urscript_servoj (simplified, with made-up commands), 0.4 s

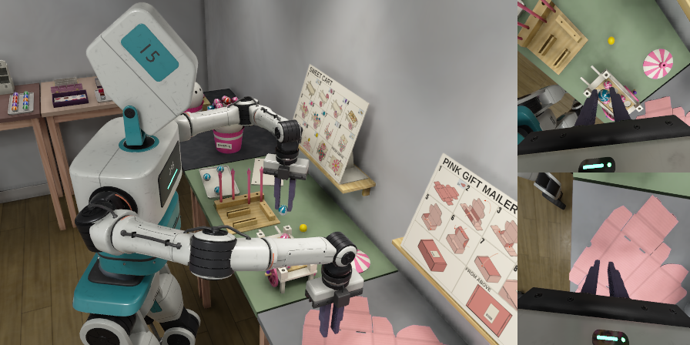R joints 103 27 -121 66 -68 72 -84, 583 -224 108, 0 0 -100, 89 45 0, 20. L joints 88 40 -78 104 92 -102 145, 444 172 194, -1 0 -100, 99 -16 -1, 29. Torso joints 371. Base. Camera 481 -1050 1054, -8 85 -52, 99 10 1
right: servoj([1.7969, 0.4668, -2.1130, 1.1513, -1.1909, 1.2636, -1.4706])
right: rq_move(215)
left: servoj([1.5443, 0.7037, -1.3538, 1.8148, 1.6105, -1.7761, 2.5261])
left: rq_move(198)
set_torso([0.371])
set_base([0.000, 0.000, 0.0000])

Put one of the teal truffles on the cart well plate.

left: servoj([1.4668, 0.5621, -1.4057, 1.6898, 1.4983, -1.6869, 2.5542])
left: rq_move(200)
set_base([0.000, 0.000, -0.0002])
